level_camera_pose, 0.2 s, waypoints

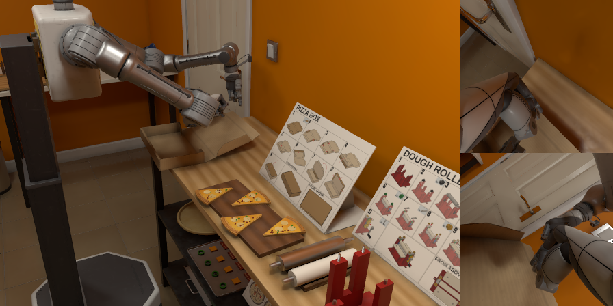R -31 720 1848, 52 81 28, 28 -47 84, 0, tips 22 48 87, 19 51 134, 7 47 80, -11 43 71. L 46 683 1900, 18 76 -62, 5 -64 -77, 0, tips 22 -47 87, 19 -50 134, 7 -47 80, -11 -43 71. Base. Camera 810, 0 44 90, 100 0 0
R492680712552581528528453584000t500500500i500500500m500500500r500500500 L511671725518576438505436423000t500500500i500500500m500500500r500500500 B500500500

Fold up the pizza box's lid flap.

R492687714552581527529453584000t500501500i500501501m500500501 L506677735517580442503440420000t500499500i499499501
